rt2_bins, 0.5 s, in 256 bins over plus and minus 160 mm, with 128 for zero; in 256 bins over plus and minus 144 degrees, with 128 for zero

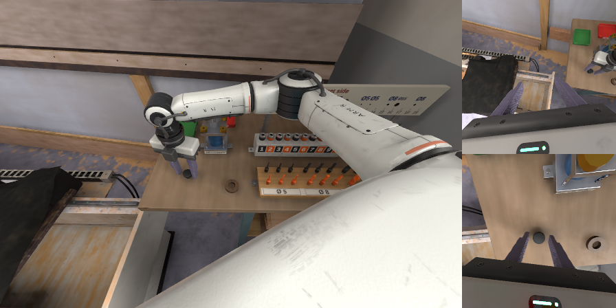R 478 -28 25, 0 0 -100, -66 -75 0, 52. L 450 310 325, 49 -9 -87, -17 -99 1, 85. Base. Head -26 50. Camera 139 -34 488, 57 -29 -77, -45 -90 0

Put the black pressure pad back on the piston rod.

0 128 128 124 128 128 128 230 128 128 128 128 128 128 87 128 128 128 128 128
